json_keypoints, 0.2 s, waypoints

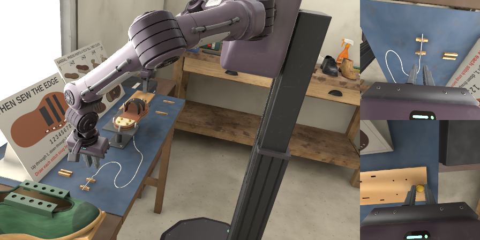R 518 -467 29, 0 0 -100, -1 -100 0, 21. L 458 296 59, 0 -34 -94, 100 -1 0, 14. Base. Camera 109 1043 646, 12 -89 -44, -97 -20 14
{"right": {"points": [517.9, -467.5, 149.2, 517.9, -446.7, 29.3, 517.5, -487.6, 29.2]}, "left": {"points": [457.9, 336.9, 172.4, 474.8, 296.0, 59.5, 440.5, 296.4, 59.4]}, "base": [0.0, 0.0, 0.000]}

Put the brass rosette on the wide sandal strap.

{"right": {"points": [512.5, -440.7, 175.1, 512.4, -424.6, 55.2, 512.1, -455.9, 55.1]}, "left": {"points": [457.4, 337.0, 172.6, 474.4, 296.1, 59.8, 440.1, 296.5, 59.7]}}
